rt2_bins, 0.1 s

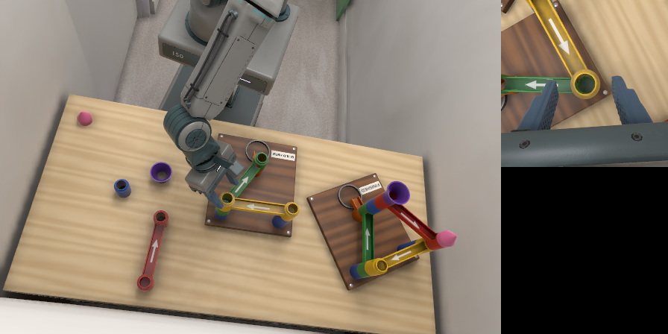R 543 199 953, 11 47 -88, 98 -22 0, 56. Base. Camera 818 200 1769, -40 4 -92, -30 94 17

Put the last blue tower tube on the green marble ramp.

0 130 116 125 128 128 114 125 128 128 128
